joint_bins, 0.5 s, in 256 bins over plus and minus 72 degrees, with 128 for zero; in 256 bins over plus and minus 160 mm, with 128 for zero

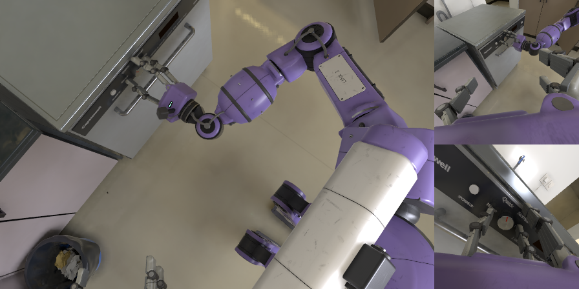R joints 79 56 -70 112 -37 -77 -109, 724 -94 775, 100 0 0, 0 -86 51, 59. L joints 22 56 65 142 -70 85 -1, 416 256 981, 56 -65 -50, -72 -69 9, 128. Torso joints 245. Camera 343 36 1626, 10 -12 -99, -79 -61 -1

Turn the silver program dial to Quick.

118 130 126 148 119 114 122 255 128 128 128 128 128 128 128 255 128
